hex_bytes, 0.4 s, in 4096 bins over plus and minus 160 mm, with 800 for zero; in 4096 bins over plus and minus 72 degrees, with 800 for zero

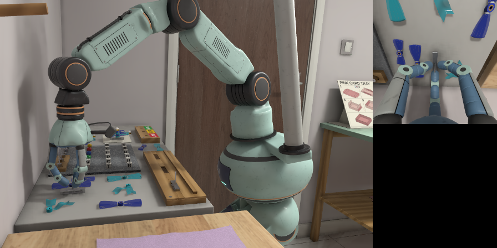R -260 280 682, 0 100 0, -20 0 -98, 13, tips 0 -14 147, 13 8 147, -13 8 147. Base. Camera 314, 1 19 98, 100 -4 0

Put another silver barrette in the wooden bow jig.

800800800800800800FFF80084A8007CA7D68018357E7801800800800
